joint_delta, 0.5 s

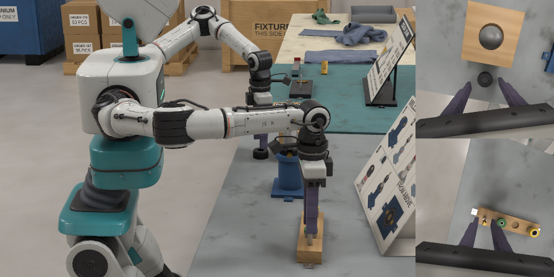R joints 110 58 -112 76 102 -88 15, 514 -434 88, 0 0 -100, 0 100 0, 34. L joints 120 44 -125 109 -73 72 66, 433 218 58, 0 0 -100, 17 -98 0, 76. Torso joints 333. Base. Camera 337 -1846 805, -3 94 -34, 100 2 -3

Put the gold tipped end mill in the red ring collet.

R473505499509491529504500 B500500500
